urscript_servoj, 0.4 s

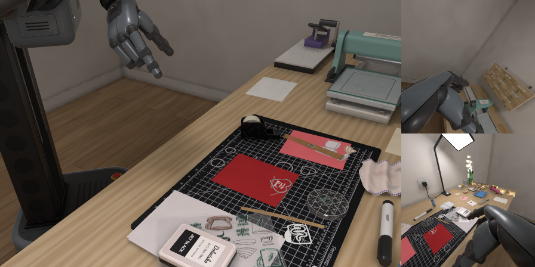R joints -54 69 71 140 -128 105 -49, 324 -493 205, 55 -19 -81, -38 -92 -4, 71, tips 17 -13 122, 29 105 124, 6 44 79, -13 40 70. L joints 80 63 -40 119 -129 74 -41, 556 -14 399, 51 -79 -34, -81 -57 9, 96, tips 17 13 122, 29 -106 124, 6 -107 125, -18 -107 121. Torso joints 524. Camera 276 -1144 445, 16 84 -52, 98 -20 -2
servoj([-0.9344, 1.2022, 1.2366, 2.4514, -2.2416, 1.8318, -0.8528]) # right
rq_move(67) # right
set_thumb([0.017, -0.013, 0.122]) # right
set_index([0.029, 0.105, 0.124]) # right
set_middle([0.006, 0.044, 0.079]) # right
set_ring([-0.013, 0.040, 0.070]) # right
servoj([1.3913, 1.0926, -0.7029, 2.0848, -2.2530, 1.2858, -0.7097]) # left
rq_move(0) # left
set_thumb([0.017, 0.013, 0.122]) # left
set_index([0.029, -0.106, 0.124]) # left
set_middle([0.006, -0.107, 0.125]) # left
set_ring([-0.018, -0.107, 0.121]) # left
set_torso([0.524])

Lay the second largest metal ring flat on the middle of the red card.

servoj([-0.9279, 1.2685, 1.1903, 2.4031, -2.2419, 1.8484, -0.8275]) # right
set_index([0.029, 0.105, 0.123]) # right
set_middle([0.006, 0.044, 0.075]) # right
set_ring([-0.013, 0.040, 0.067]) # right
servoj([1.3910, 1.0910, -0.7045, 2.0824, -2.2542, 1.2849, -0.7106]) # left
